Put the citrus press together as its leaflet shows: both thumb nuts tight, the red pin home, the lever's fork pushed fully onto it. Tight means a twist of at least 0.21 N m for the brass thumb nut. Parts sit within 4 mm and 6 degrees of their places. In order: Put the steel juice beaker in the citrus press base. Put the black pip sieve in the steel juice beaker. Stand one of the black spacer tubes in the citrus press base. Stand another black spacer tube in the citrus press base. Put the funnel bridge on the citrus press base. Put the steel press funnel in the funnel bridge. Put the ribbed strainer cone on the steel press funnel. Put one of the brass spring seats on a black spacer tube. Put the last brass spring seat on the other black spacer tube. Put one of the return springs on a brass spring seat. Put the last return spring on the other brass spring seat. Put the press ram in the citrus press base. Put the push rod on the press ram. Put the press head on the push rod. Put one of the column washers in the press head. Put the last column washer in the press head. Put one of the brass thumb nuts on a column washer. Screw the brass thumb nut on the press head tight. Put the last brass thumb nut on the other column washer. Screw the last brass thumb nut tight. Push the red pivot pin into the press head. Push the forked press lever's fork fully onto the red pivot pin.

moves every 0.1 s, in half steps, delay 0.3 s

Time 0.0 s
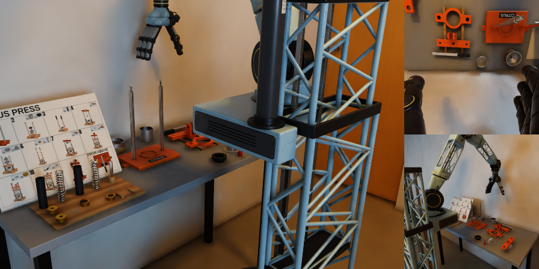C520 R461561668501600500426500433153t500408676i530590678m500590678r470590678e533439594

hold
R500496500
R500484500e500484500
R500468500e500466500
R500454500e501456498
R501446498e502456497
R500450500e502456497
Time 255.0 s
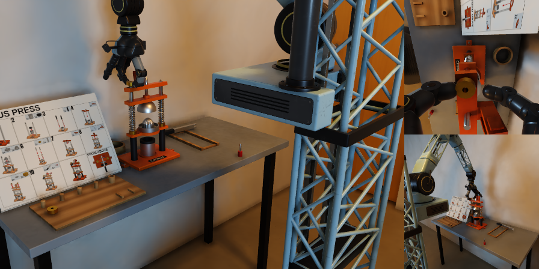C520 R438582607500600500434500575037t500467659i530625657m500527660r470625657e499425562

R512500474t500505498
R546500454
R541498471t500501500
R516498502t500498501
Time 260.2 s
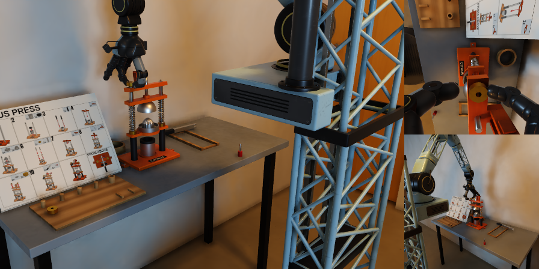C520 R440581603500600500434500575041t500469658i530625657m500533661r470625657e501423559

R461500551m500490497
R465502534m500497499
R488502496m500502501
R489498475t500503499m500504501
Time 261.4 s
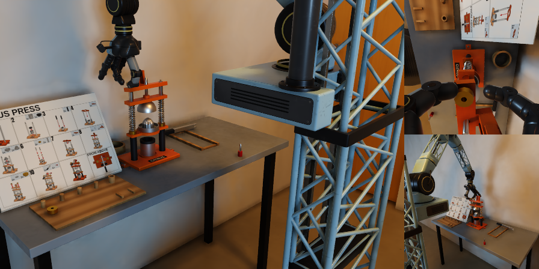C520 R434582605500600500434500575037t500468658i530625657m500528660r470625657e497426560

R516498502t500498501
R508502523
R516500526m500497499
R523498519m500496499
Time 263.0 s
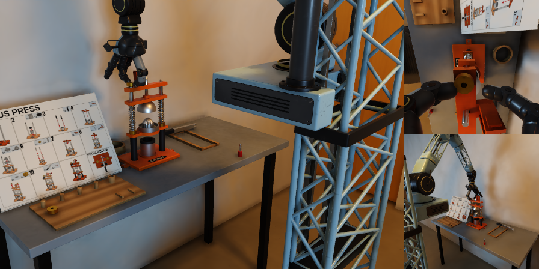C520 R439582609500600500434500575037t500467659i530625657m500527660r470625657e499425563

R478500496
R512500474
R544500453t500504499
R540498469t500501500
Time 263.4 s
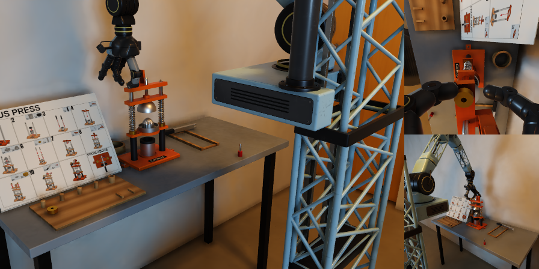C520 R434582605500600500434500575037t500468658i530625657m500528660r470625657e497426561

R518498503t500499501
R508502523t500498501
R516500526m500497499
R523500519
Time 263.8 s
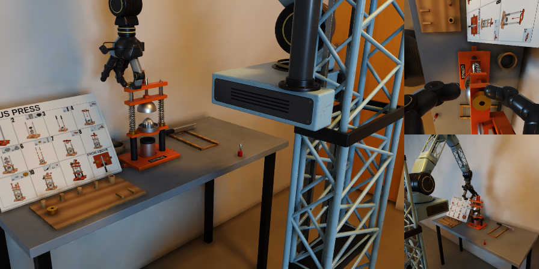C520 R438582599499600501434499575036t500472657i530625657m500531661r470625657e500423557

R525500513t500499500m500495498
R526500504
R522500504m500493498
R492500529m500491497
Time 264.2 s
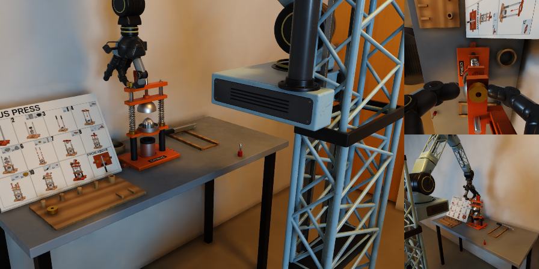C520 R441582603500600500434500575040t500470658i530625657m500533661r470625657e501423560

R461500551m500490497
R464502533m500496499
R485502497m500502501
R489498477
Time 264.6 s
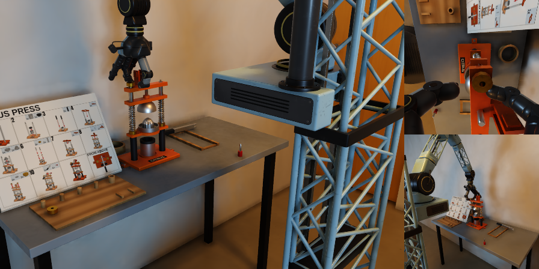C520 R443582606500600500434500575036t500470658i530625657m500529660r470625657e502423562

R482500474t500504499m500503501
R478500479t500504499
R475500487t500505498
R472500494
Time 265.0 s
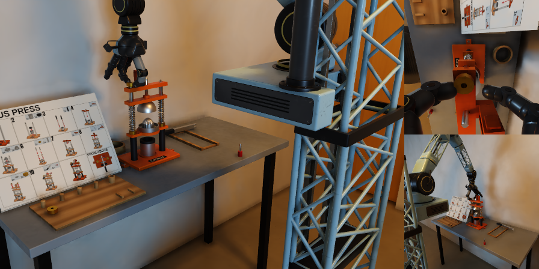C520 R439582609500600500434500575037t500467659i530625657m500527660r470625657e499425563

R476500495t500505498
R512500474
R546500454t500504499
R541498471t500500501
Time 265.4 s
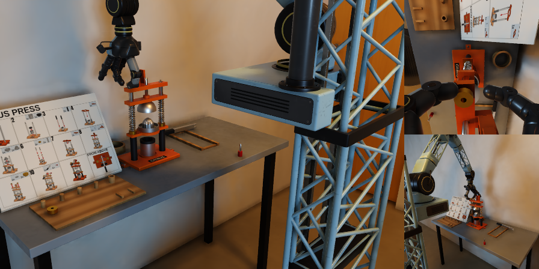C520 R434582605500600500434500575037t500468658i530625657m500528660r470625657e497426561

R516498502t500498501
R509502521
R515500523m500497499
R523500519
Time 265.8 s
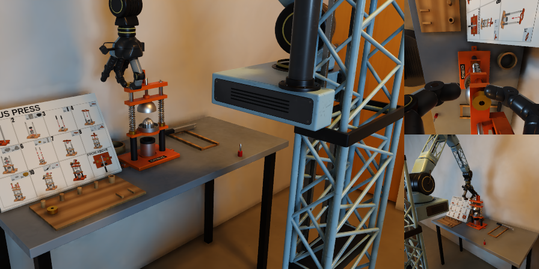C520 R438582599499600501434499575036t500472657i530625657m500531661r470625657e500423558

R525502513t500499500m500495498
R526500504m500493498
R524500500m500492498
R505500511m500490497
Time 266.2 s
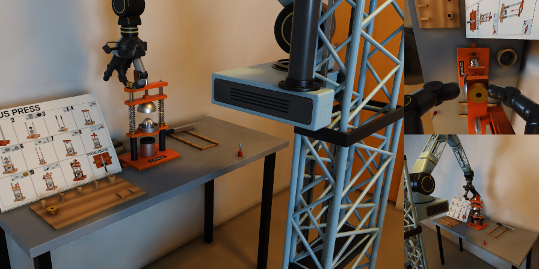C520 R440582603500600500434500575040t500470658i530625657m500533661r470625657e501423560

R480500518m500489496
R468500507m500491497
R471500492
R483500490m500500501
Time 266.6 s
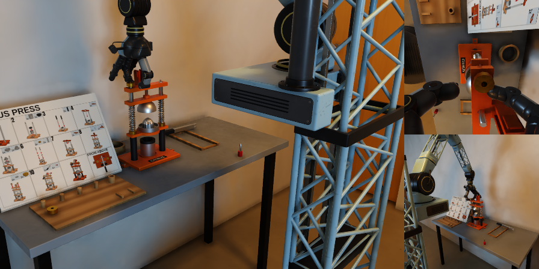C520 R444582605500600500434500576039t500469658i530625657m500531661r470625657e502422561

Rm500502501
R500500500m500503501
Rm500504501
R500498497
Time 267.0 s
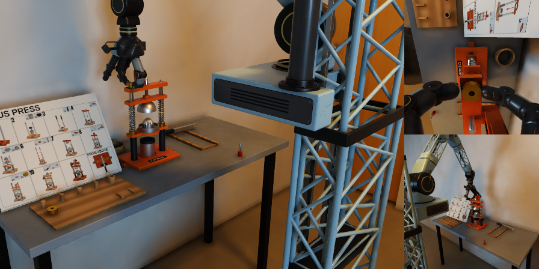C520 R438582605500600500434500575031t500469658i530625657m500524658r470625657e499424561

R493498490
R488498479
R499498467
R515500469
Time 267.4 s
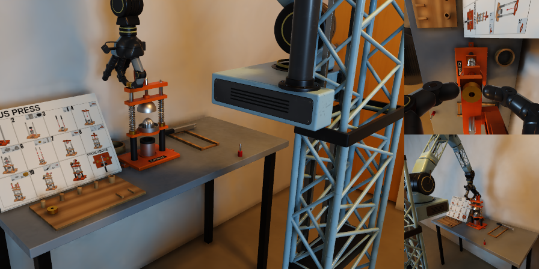C520 R438582605500600500434500575035t500469658i530625657m500527660r470625657e500424561

R517500490
R509500511
R511500523
R517500525m500496499
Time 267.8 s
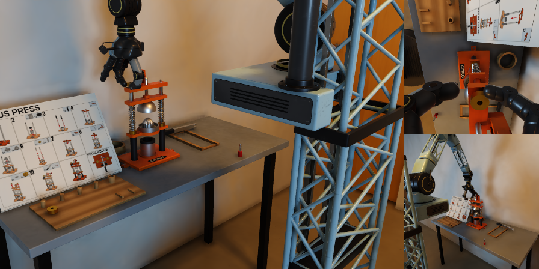C520 R438582599500600500434500575038t500469658i530625657m500530660r470625657e500423558

R522500521m500495499
R525500513
R529500504m500493498
R525500503m500492497
